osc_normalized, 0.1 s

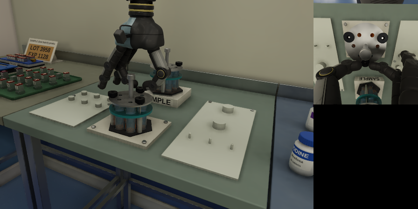R 459 -298 100, -1 0 -100, 28 96 0, 16, tips 0 -22 157, 30 103 173, 0 18 159, -30 99 175. Camera -119 -462 295, 91 18 -37, 21 -98 4

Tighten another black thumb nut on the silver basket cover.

[-0.002, -0.004, -0.002, -0.007, -0.001, -0.229, 0.98, 0.000, 0.000, 0.000, 0.000, 0.000, 0.000, 0.000, 0.000, 0.000, 0.000, -0.013, 0.002]
